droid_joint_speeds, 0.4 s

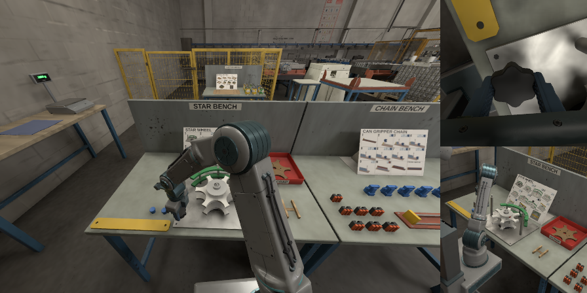R joints -19 29 27 113 -19 41 -15, 414 299 62, 1 1 -100, 95 -31 0, 49. Torso joints 520. Base. Camera 12 144 688, 83 -6 -56, -7 -100 0

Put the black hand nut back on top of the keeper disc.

[0.33, -0.25, 0.28, -0.11, 0.11, 0.38, -0.82, 0.66, 0.000, 0.000, 0.000, 0.000]
